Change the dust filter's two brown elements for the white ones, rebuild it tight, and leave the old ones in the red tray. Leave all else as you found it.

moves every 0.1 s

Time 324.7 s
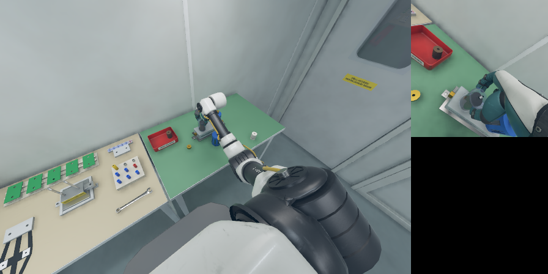C550 R496641402500600500438500579046t515517624i523578625m506577625r490540562l479539556e538612311 E466550

R499482499
R499468499r500500497l500500498
R499458498r500501497l500500498
R500454497
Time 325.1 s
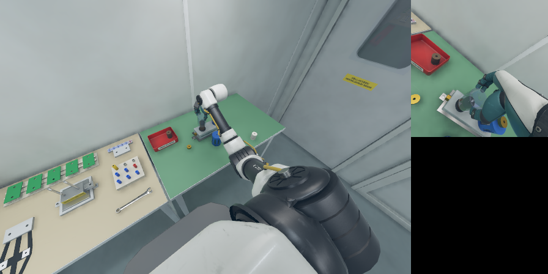C550 R496628402500600500438500579045t515517624i524577625m507577625r490541559l479540553e538609314 E466550

R500453495
R499458490r500501498l500501498
R499472480
R498491469
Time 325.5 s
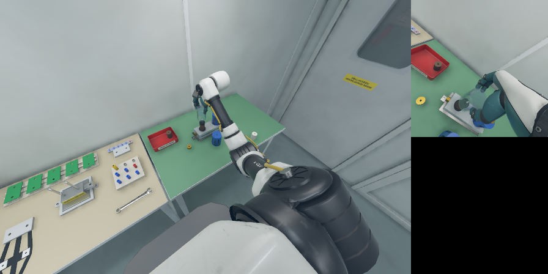C550 R496614396500600500438500579045t515517624i524577625m507577625r490542557l478541551e539607317 E466550

R498513459r500501499l500501499
R497530455
R498542458
R497548465
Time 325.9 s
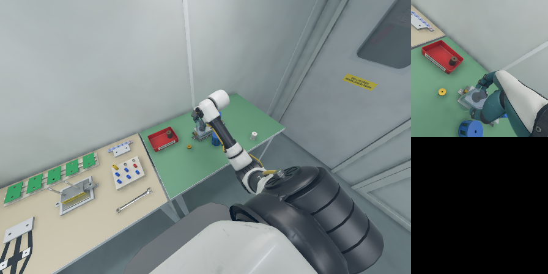C550 R495628380500600500438500579045t515517624i524577625m507577625r490543556l478542551e544617303 E466550

R498553472
R498553480
R499545489
R499534495
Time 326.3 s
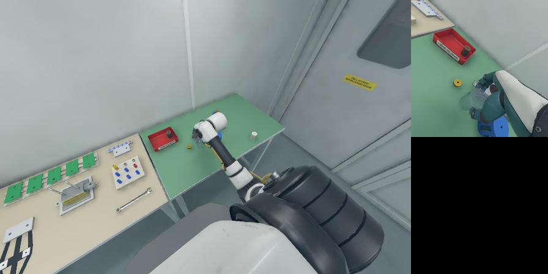C550 R495648373500600500438500579045t515517624i524577625m507577625r490543556l478542551e546624288 E466550

R500522499
R499512499t501510499i499495500m500495500
R499504499t500502500i500499500m500499500
R499500499501499500500t500498500i500502500m500502500
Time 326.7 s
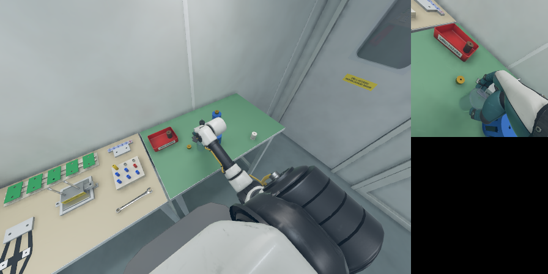C550 R495653373500600500438500579047t515516624i524577625m507578625r490543556l478542551e545625286 E466550

Rt500497500i500504500m500504500
Rt500495500i500505500m500505500r500499501l500499501
Rt500495500i500504500m500505500r500499504
Rt500497500m500502500l500499504
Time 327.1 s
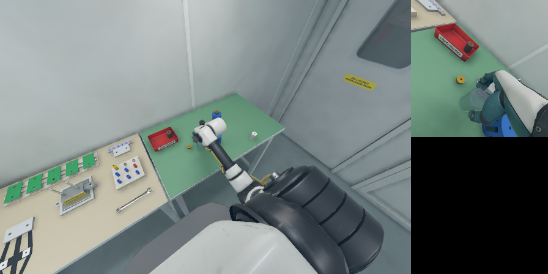C550 R495653373500600501438499578057t515511624i524582625m507583625r490542559l478541552e545625286 E466550

R499497499m500501500r500499507
R499489499500504500500i499501500l501499506
R499480499500509500500r500499505l501500503
R499474502500516500500l500500503
